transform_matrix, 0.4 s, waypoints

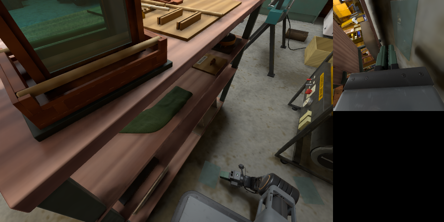R 470 54 69, -3 94 -35, 0 -35 -94, 6. Base. Head 28 48. Camera 10 203 1038, 59 31 -74, 47 -88 0
matrix: 0.999 0.002 -0.033 0.470 0.032 -0.348 0.937 0.054 -0.010 -0.938 -0.348 0.069; gripper: 0.006
base: 0.000 0.000 0.000
head: 0.490 0.838

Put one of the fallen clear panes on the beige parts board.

matrix: 0.999 0.001 -0.034 0.470 0.031 -0.399 0.917 0.059 -0.012 -0.917 -0.399 0.069; gripper: 0.040
base: 0.000 0.000 -0.001
head: 0.489 0.838
